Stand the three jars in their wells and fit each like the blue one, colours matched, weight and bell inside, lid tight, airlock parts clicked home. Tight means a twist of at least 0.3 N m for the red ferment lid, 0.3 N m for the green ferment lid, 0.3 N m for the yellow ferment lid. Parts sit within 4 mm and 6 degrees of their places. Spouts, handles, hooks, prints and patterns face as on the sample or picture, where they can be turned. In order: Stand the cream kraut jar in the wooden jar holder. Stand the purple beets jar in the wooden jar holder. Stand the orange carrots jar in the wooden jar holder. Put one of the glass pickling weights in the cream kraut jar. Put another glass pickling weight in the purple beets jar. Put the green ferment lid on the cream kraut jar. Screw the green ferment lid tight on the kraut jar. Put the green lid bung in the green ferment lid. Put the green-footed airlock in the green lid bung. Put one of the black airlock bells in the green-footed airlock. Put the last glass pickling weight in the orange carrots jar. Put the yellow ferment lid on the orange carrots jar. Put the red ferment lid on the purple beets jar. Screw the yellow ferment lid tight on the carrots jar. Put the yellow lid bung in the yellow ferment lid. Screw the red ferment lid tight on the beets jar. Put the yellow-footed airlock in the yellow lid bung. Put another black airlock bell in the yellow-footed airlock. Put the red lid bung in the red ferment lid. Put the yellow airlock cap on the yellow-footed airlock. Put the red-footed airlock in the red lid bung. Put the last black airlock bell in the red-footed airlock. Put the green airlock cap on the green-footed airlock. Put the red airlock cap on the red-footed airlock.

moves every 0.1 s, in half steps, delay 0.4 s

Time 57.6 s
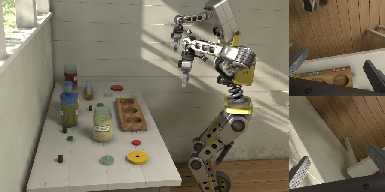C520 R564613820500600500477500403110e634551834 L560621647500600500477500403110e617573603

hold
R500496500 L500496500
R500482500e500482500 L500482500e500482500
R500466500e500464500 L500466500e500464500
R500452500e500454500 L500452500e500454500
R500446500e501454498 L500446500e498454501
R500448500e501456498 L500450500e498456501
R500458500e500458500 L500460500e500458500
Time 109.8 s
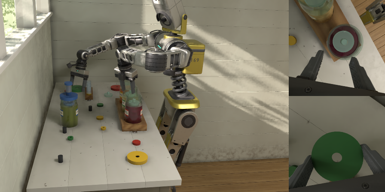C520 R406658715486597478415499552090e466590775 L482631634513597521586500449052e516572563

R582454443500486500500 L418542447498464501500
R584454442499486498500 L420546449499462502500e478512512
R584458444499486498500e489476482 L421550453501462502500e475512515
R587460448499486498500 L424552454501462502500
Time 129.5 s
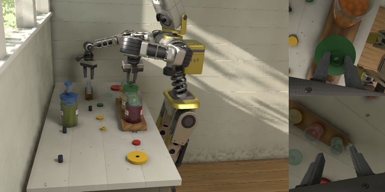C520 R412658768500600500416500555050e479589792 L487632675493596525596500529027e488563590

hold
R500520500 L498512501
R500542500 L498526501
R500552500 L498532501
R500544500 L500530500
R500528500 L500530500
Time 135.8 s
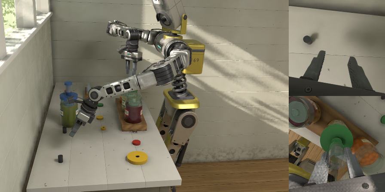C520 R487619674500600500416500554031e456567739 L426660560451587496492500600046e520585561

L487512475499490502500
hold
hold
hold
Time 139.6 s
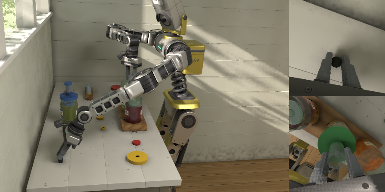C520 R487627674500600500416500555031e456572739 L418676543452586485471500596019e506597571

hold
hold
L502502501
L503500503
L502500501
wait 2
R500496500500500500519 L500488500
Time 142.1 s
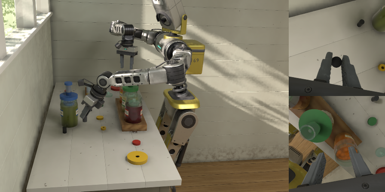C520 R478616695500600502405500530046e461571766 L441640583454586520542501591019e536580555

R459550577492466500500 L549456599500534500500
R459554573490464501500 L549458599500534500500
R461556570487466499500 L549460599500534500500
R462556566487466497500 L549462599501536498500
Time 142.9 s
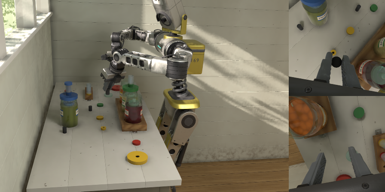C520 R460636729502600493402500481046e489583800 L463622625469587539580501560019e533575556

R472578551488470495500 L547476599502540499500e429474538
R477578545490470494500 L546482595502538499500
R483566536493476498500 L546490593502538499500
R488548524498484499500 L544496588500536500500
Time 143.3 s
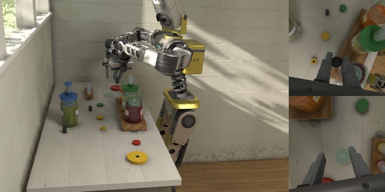C520 R453650742508598483409500458046e497585804 L473614646482587546593500536019e520569561

R495526512 L538502571500530500500
R499508502500498500500 L528504550502522499500
L515504527502512499500
hold
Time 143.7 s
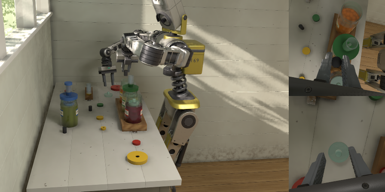C520 R449666751515597479419500442046e495589803 L483611667496587550600500508019e504565572

hold
hold
R500500500
R500504500 L500502500
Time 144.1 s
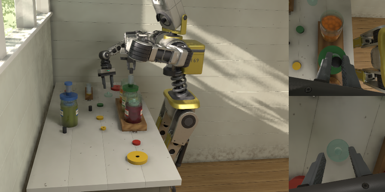C520 R448668752516597479420500440046e495589803 L488612676503587550600500494019e498564577

R500518500 L498512501
R502536499 L498522501
R502544499 L498526501
R500540500 L500526500
R500526500e493500496 L500524500
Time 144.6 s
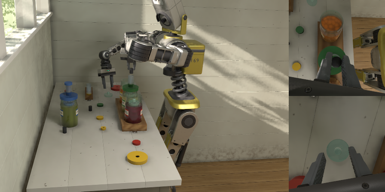C520 R448668752515597479420500440046e494590803 L488612676503587550600500495019e498565577

R500512500 L500520500
L500512500
hold
R500500500
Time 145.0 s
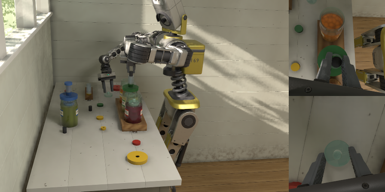C520 R449677752516597479420500440046e492592801 L487617676503587550600500494019e497568577

R500500500500500500460 L500500500500500500512
R500500500500500500460
R500502500500500500460
R500502500500500500483
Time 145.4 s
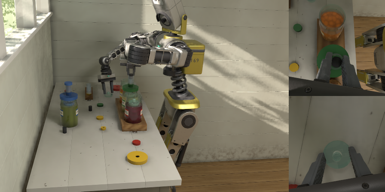C520 R449678752516597479420500440046e492592801 L487620676503587550600500495019e497568577

hold
hold
hold
hold
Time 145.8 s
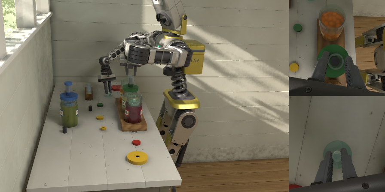C520 R449678752516597479420500440017e492592801 L487620676503587550600500495031e497568577

R500488500 L500490500
R500472500500498500500 L499480496500498500540e507484496
R503450495500494500500 L498476476498492501540e524478481
R509432487500488500500 L495480452496482499540e542486464
R517414479500482500500 L487488427494472500540e561496449
R525404469500480500500 L477494413496466499533
R531402461500480500500 L468506405496464499500
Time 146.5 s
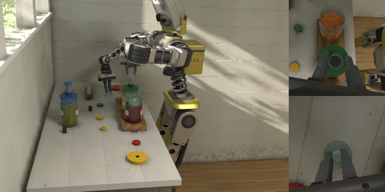C520 R449674752516597480421500439017e493590802 L487617675502587550600500496052e499566576

R534406456500480500500 L462518403498462501500
R537410451499480498500 L462530403498462501500
R541414445499482498500 L465538402496462499500
R544422441499482498500 L471542400495462497500
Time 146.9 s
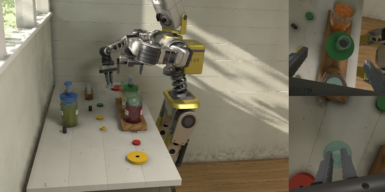C520 R453655746518597482429500430017e495585804 L484615659492588546599500517110e514567564

R549430435499482498500 L481546397495464497500
R555444425500482500500 L492550399493464496500
R559460420500482500500 L502552398490464494500
R561488418498482499500e442494453 L512552399490464492500
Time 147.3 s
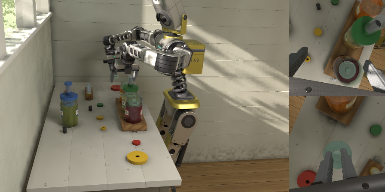C520 R461636736520597485440500420017e492582802 L476621638480589541590500544110e531574557

R557512420498482499500e439498444 L521550399489466490500
R547522436500484500500 L529550401489466489500
R531520454500488500500 L536550401488466487500
R517512477 L541550406490468486500
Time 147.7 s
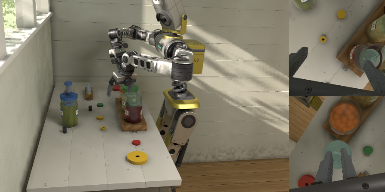C520 R473626720522597488451500413017e480581794 L475632616474592530575500566110e547578554

L544550408490468484500
L546552409490468484500
R500500500 L549554410491468484500
L549556412493468483500
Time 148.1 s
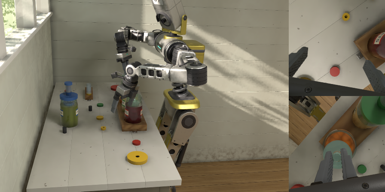C520 R482630708524597490460500408017e472582785 L482643595476596516556500583110e560581555

L546558415493468481500
L541562421493468481500
L534564427496468485500
L526556443497474488500
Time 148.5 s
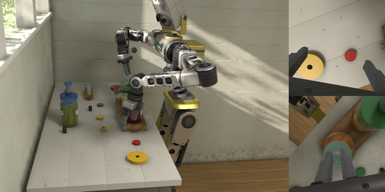C520 R482630707524597490460500408017e472582785 L492654576486599506535499594110e568581556

L514544461498480492500
L505524480499490496500
hold
hold
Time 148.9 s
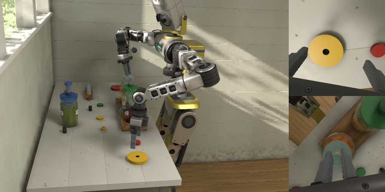C520 R482630707524597490460500408017e472582785 L500668559497600501512500599110e566581556

hold
L500500500
R500502500 L500504500
R500516500 L501518502
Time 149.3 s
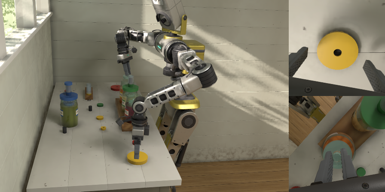C520 R482630707524597490460500408017e472582785 L501672556500600500506500600110e564582555

R500530500 L499536502
R499538498 L499542502
R499542498 L500540500
R500542500 L500526500
R500540500 L500512500500500500460
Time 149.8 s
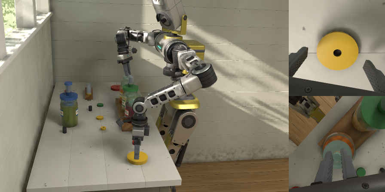C520 R482632707524597490460500408017e472584785 L502675556500600500506500600110e562582555

R501534502 L500504500500500500460
R500526500500498500510 L500502500500500500460
R500514500 L500502500500500500490
R500504500500500500500 L500502500500500500490
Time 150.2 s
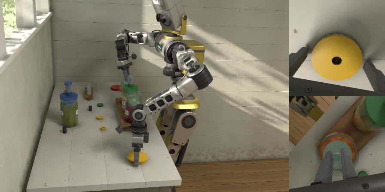C520 R482641707524597490460500408017e473588785 L501682556500600500506500600110e559583555

L500502500500500500490
R500498500
hold
hold
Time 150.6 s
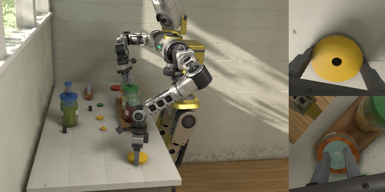C520 R482646707524597490461500408027e473590785 L501682556500600500506500600090e559583555

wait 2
R500482500 L500488500
R500462500 L499472502
R500450500 L488454516500498500500
R499450502500500500540 L475442531
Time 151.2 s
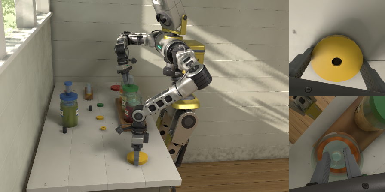C520 R482646707524597490461500408027e473590785 L501682556500600500506500600090e559583555

R495458520501506502540 L460436552500498500500
R489466542501512504540 L452434567500496500500
R481476569503520505540 L448436578
R476486587504528507538 L447440582500496500500
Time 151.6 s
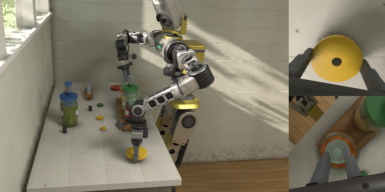C520 R482636707524597490461500408032e473586785 L499673559500600500505500600090e561582555

R474504596504530507500 L446444585
R474520598506530507500 L449446586502498499500
R474532596508528506500 L449448588502498499500e421492505
R475540592506526507500 L451452588500496500500e412488511
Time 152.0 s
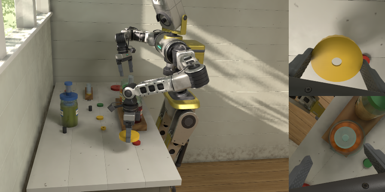C520 R478631721518598489448500415110e485582797 L488659575500600500502500600090e554582554

R475546592505524505500 L454454591e412486517
R477548591505522505500 L456454592500498500500e409488524
R476550589505518505500 L457454594502498499500e409484531
R476552587505516505500 L459458596502498499500
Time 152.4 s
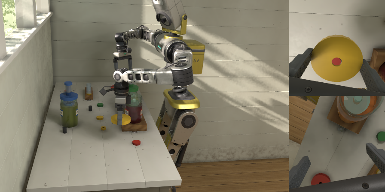C520 R473637741511599489431500427110e505581808 L477648594500600500500500600090e537581555

R476552587507514504500 L462460599500498500500
R478552587507514504500 L465462602
R477554585505512505500 L470462603
R477556585505512505500 L474466604502498501500
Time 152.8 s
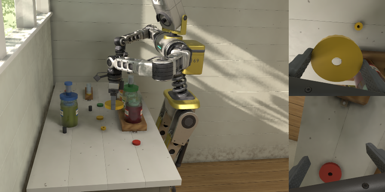C520 R467648760506599491422500438110e517579811 L468639614500600500499500600090e517578562

R480560580507512504500 L479470607e428476573
R482560571507514504500 L483472608
R485554554505514505500 L490476610500500500500
R490542534505512503500 L498480610500502500500
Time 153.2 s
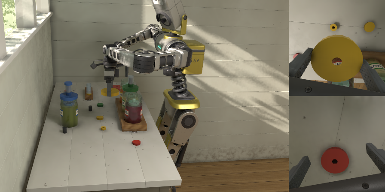C520 R463659779503600495416500446110e521578812 L461631636500600500497500600090e499575574

R496522516 L509486610
L517492609500502500500
L527498609502504499500
L537504606
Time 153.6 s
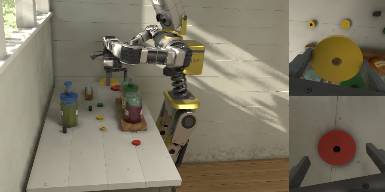C520 R459671791500600499411500454110e518580812 L459626659500600500498500600090e485571592

L548514601501504502500
L556522595501506502500
L564530586500508500500
L564534576502506499500
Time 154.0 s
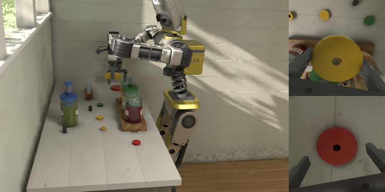C520 R459672791500600500411500455110e518580811 L464625682501600500500500600090e478570612

L550532561502504499500
L533526545
L517514524500502500500
hold
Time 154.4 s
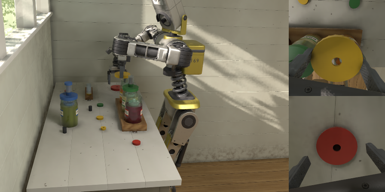C520 R459672791500600500411500455110e518580811 L477631701500600500504500600090e476572629

hold
hold
R500502500
hold
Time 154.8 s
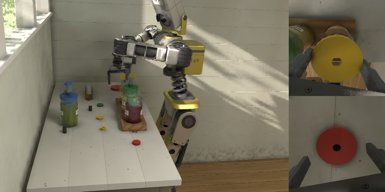C520 R459672791500600500411500455110e518580811 L482634708500600500505500600090e476573636

R500510500 L498508501
R500528500 L498520501
R500542500 L498528501
R500544500 L498528501
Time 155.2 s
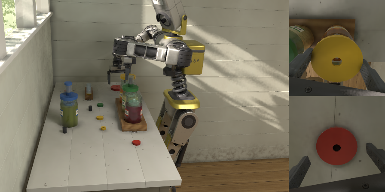C520 R459672791500600500411500455110e518580811 L482634707500600500506500600090e476573636

R501534502 L500520500
R501518502 L500510500
R498508501
hold
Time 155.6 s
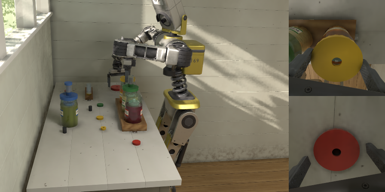C520 R459679791501600500411500455110e514582811 L481639708500600500506500600090e476576636

hold
R500500500
hold
R500500500500500500460 L500510500500524500500
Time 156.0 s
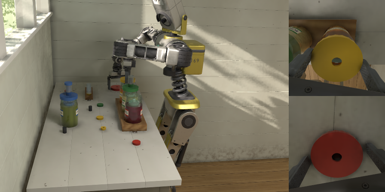C520 R459682791500600500411500455110e513583810 L481639707500600500506500600090e476576636

R500500500500500500460 L500510500500566500500
R501502502500500500460 L500510500500598500500
R501502502500500500490 L500510500500610500500
R501502502500502500490 L500510500500610500500
R498502501500500500490 L500510500500610500500
L500510500500612500500
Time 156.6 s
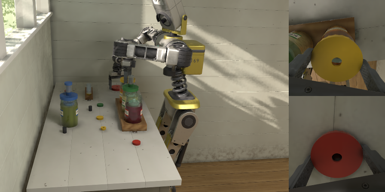C520 R459682791500600500411500454090e513583810 L481639708500600500535500594090e476576636

L499510498500612500500
L498508499500610500500
L498508499500610500500
L498508499500610500500
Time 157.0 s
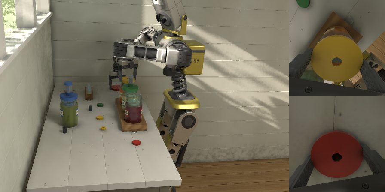C520 R459682791500600500411500455090e513583810 L482639708500600500592500540090e476577636

L498508499500610500500
R500502500 L498508499500612500500
L498508499500612500500
L498508499500610500500
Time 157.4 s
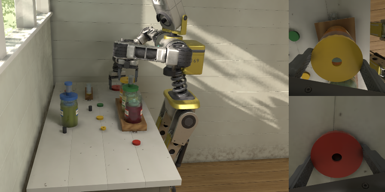C520 R459682791500600500411500455090e513583810 L482640708500600500592500462090e476577636

L498506499500610500500
L496506501500610500500
L496506501500610500500
L496506501500610500500
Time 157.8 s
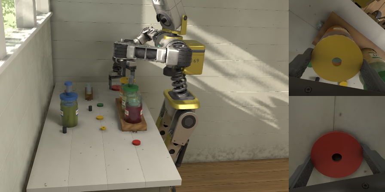C520 R459682791500600500411500454090e513583810 L482640708500600500536500407090e476578636

L498506501500612500500
L498506501500612500500
L498504501500610500500
L499504502500586500520
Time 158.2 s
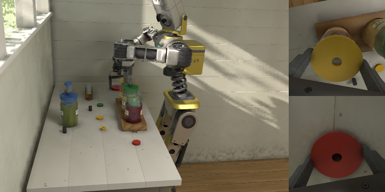C520 R459682791500600500411500455090e513583810 L482640707500600500459500409090e476578636

L499504502500544500500
hold
hold
L500500500500478500500
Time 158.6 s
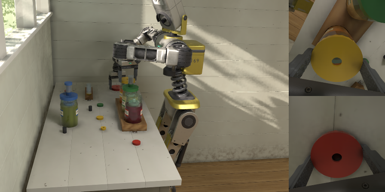C520 R459682791500600500411500455090e513583810 L482640707500600500406500465090e476578636

L500500500500436500500
L500500500500404500500
L499500498500394500500
L498500501500394500500
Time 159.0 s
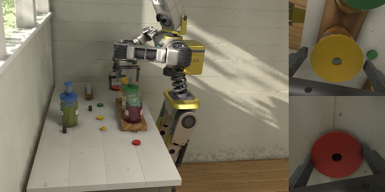C520 R459682791500600500411500455090e513583811 L481641708500600500403500474110e476579636

L498500501500394500500
L500500500500394500500
L500500500500394500500
L500500500500394500500
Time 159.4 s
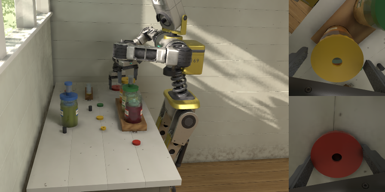C520 R459682791500600500411500454090e513583810 L481640707500600500441500419110e476578636

L500502500500394500500
L500502500500394500500
L500500500500394500500
L501500502500394500500
